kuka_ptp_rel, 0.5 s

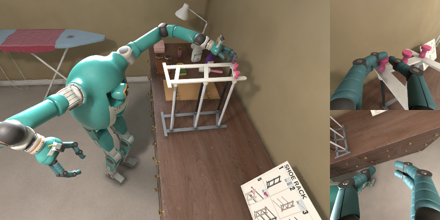R joints -29 99 77 86 117 -97 79, 362 -514 444, 49 31 -81, 35 -93 -14, 42, tips 0 -30 146, 12 29 146, -12 29 146. L joints 104 92 -82 88 -114 26 -51, 683 428 476, 97 -5 -22, -6 -100 -5, 9, tips 0 16 146, 12 -3 145, -12 -18 148. Torso joints 472. Base. Camera 777 -698 1105, -29 63 -72, 89 46 4

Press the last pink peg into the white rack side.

R: PTP_REL {A1 0.02, A2 -0.10, A3 -0.06, A4 0.11, A5 -0.01, A6 0.13, A7 -0.03}
R: GRIP(42.1)
L: PTP_REL {A1 -0.26, A2 0.20, A3 1.41, A4 -0.16, A5 -1.88, A6 -1.47, A7 1.13}
L: GRIP(6.1)
L: SET_thumb({thumb_x 0.0, thumb_y 4.6, thumb_z -1.8})
